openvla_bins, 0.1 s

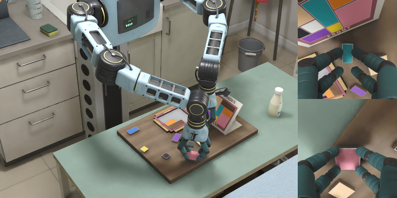R 157 189 1588, 0 80 61, -97 -15 20, 25, tips 19 -20 131, 19 22 131, -19 22 130, -19 -20 131. L 204 77 1698, -1 80 61, 25 59 -77, 12, tips 19 14 131, 19 -14 131, -19 -14 131, -19 15 131. Base. Camera 1154, 0 -80 -61

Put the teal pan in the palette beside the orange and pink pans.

127 125 127 128 128 128 23 128 128 128 128 128 128 128 128 128 128 128 128 128 128 128 128 128 128 29 128 128 128 128 128 128 128 128 128 128 128 128 128 128 128
